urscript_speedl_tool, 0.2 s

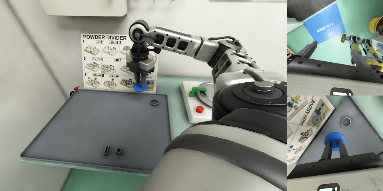R -15 299 413, -1 100 0, 75 1 -66, 22. L -428 222 -287, 0 100 0, 68 0 73, 110. Base. Head -47 42. Camera 420, 0 67 74, 100 0 0

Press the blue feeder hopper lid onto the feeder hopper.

speedl(in_tool([0.169, 0.165, -0.057, -0.01, -0.01, 0.03]), a=5) # right
rq_move(254) # right
speedl(in_tool([0.000, 0.000, 0.000, 0.00, 0.00, 0.00]), a=5) # left
rq_move(0) # left
set_base([0.000, 0.000, 0.00])
set_head([0.00, 0.00])
